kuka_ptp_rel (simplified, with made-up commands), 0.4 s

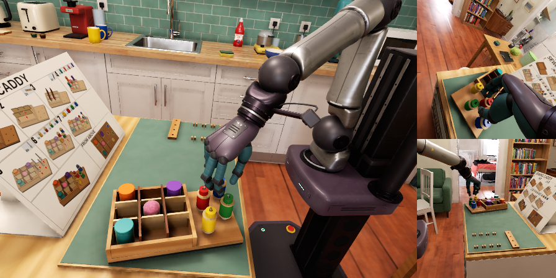R joints 1 4 33 108 -3 32 1, 446 251 974, 0 -1 -100, 84 54 0, 28, tips 15 25 124, 24 68 126, 6 68 125, -10 40 66, -21 39 59. Torso joints 545. Base. Camera 551 626 1310, -13 -84 -52, -99 10 10

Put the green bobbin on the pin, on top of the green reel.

PTP_REL {A1 -2.43, A2 6.22, A3 -5.82, A4 -8.43, A5 -12.95, A6 3.86, A7 17.18}
GRIP(28.1)
